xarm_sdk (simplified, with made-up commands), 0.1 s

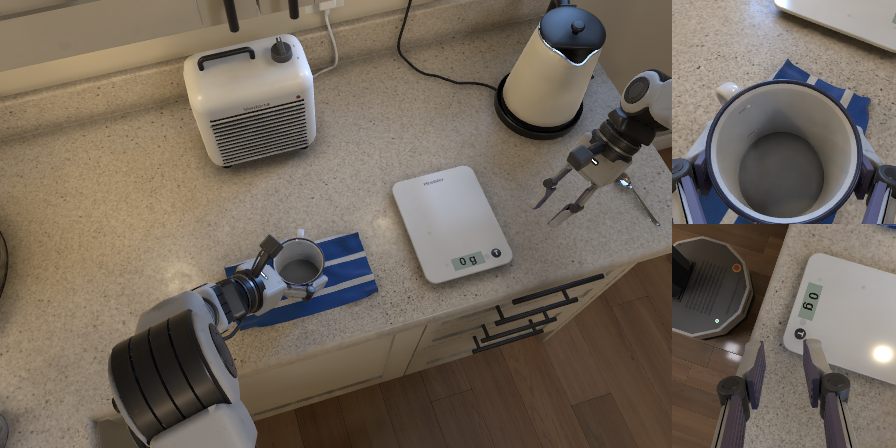R 587 -232 176, -20 54 -82, 94 34 0, 30. L 651 164 75, 38 -74 -55, -89 -46 0, 81. Camera 262 216 992, 43 -12 -89, -28 -96 0
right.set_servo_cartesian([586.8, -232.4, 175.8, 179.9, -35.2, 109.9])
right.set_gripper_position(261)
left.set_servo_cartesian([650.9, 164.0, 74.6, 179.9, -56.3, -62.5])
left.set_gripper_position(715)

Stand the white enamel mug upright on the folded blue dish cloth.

right.set_servo_cartesian([586.7, -232.6, 175.8, 179.9, -35.3, 109.9])
left.set_servo_cartesian([653.1, 163.0, 74.7, 179.9, -56.3, -62.5])
left.set_gripper_position(629)
